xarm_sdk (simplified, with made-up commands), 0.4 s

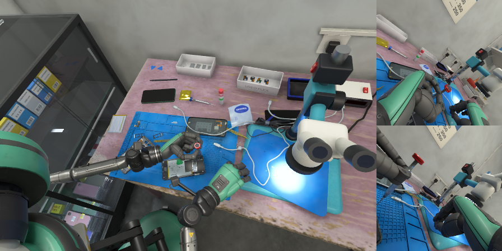R 514 85 49, 61 10 -79, 76 24 61, 0, tips 14 40 124, 22 48 125, 4 50 125, -12 51 122, -28 53 109. L 446 186 95, 65 -75 -13, -76 -65 0, 0, tips 17 -37 106, 19 -54 108, 6 -46 62, -10 -43 56, -22 -42 51. Camera 362 -77 694, 13 52 -84, 88 -45 -15
right.set_servo_cartesian([514.1, 85.1, 48.7, 142.3, 4.0, 104.5])
right.set_gripper_position(0)
right.move_thumb(13.5, 39.5, 123.5)
right.move_index(21.9, 48.3, 124.9)
right.move_middle(4.3, 49.8, 124.7)
right.move_ring(-12.3, 51.0, 121.8)
right.move_little(-27.8, 52.8, 109.2)
left.set_servo_cartesian([446.3, 186.4, 94.7, 178.3, -82.5, -47.4])
left.set_gripper_position(0)
left.move_thumb(17.1, -37.3, 105.7)
left.move_index(19.2, -53.7, 107.5)
left.move_middle(6.4, -45.6, 62.3)
left.move_ring(-10.4, -43.0, 55.9)
left.move_little(-22.0, -41.6, 50.9)

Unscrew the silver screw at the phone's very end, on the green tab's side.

right.set_servo_cartesian([514.1, 85.1, 48.4, 142.4, 4.0, 104.5])
right.set_gripper_position(2)
right.move_thumb(14.7, 42.4, 122.7)
right.move_index(22.4, 50.7, 124.9)
right.move_middle(4.3, 49.6, 124.6)
right.move_ring(-12.3, 50.9, 121.8)
right.move_little(-27.7, 53.4, 109.2)
left.set_servo_cartesian([443.2, 183.7, 95.9, 178.5, -82.2, -65.5])
left.set_gripper_position(5)
left.move_thumb(20.1, -53.3, 97.0)
left.move_index(22.2, -38.7, 97.1)
left.move_middle(6.4, -45.2, 62.8)
left.move_ring(-10.6, -43.1, 55.7)
left.move_little(-21.6, -41.6, 50.8)
